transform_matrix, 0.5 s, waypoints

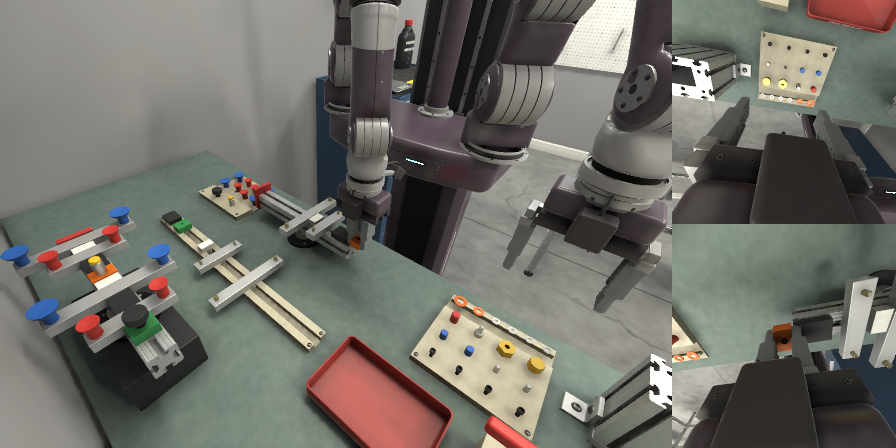R 303 54 85, 0 0 -100, 2 -100 0, 23. L 320 371 218, 0 1 -100, 0 -100 -1, 94. Base. Camera 710 333 501, -60 -51 -61, -66 75 3
right matrix: 1.000 0.018 0.003 0.303 0.018 -1.000 0.002 0.054 0.003 -0.002 -1.000 0.085; gripper: 0.023
left matrix: 1.000 -0.001 0.002 0.320 -0.001 -1.000 0.006 0.371 0.002 -0.006 -1.000 0.218; gripper: 0.094
base: 0.000 0.000 0.000

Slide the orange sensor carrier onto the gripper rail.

right matrix: 1.000 0.018 0.004 0.303 0.018 -1.000 0.004 0.048 0.004 -0.004 -1.000 0.080; gripper: 0.000
left matrix: 1.000 0.000 0.000 0.321 0.000 -1.000 0.000 0.370 0.000 0.000 -1.000 0.218
